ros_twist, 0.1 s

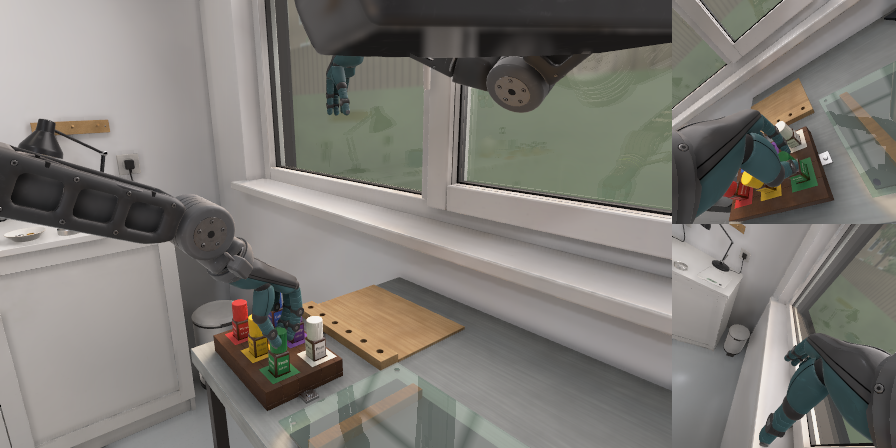R 672 -45 420, 0 0 -100, 100 1 0, 96, tips 15 -12 123, 21 106 124, 4 106 125, -13 107 122. L 272 175 95, 0 1 -100, -55 84 1, 11, tips 24 -37 122, 21 -65 125, 0 -60 124, -10 -40 60. Camera -325 234 432, 93 -25 -27, -26 -96 -3

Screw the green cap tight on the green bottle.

right_twist: {linear: {x: 0.001, y: 0.000, z: 0.000}, angular: {x: 0.00, y: 0.00, z: 0.00}}
right_gripper: {position: 0.096}
right_thumb: {thumb_x: 0.000, thumb_y: 0.000, thumb_z: 0.000}
right_index: {index_x: 0.000, index_y: 0.000, index_z: 0.000}
right_middle: {middle_x: 0.000, middle_y: 0.000, middle_z: 0.000}
right_ring: {ring_x: 0.000, ring_y: 0.000, ring_z: 0.000}
left_twist: {linear: {x: 0.000, y: 0.005, z: -0.002}, angular: {x: 0.03, y: 0.01, z: -1.19}}
left_gripper: {position: 0.000}
left_thumb: {thumb_x: -0.031, thumb_y: 0.059, thumb_z: 0.042}
left_index: {index_x: 0.002, index_y: -0.038, index_z: 0.017}
left_middle: {middle_x: 0.002, middle_y: -0.022, middle_z: 0.017}
left_ring: {ring_x: 0.000, ring_y: 0.000, ring_z: 0.000}
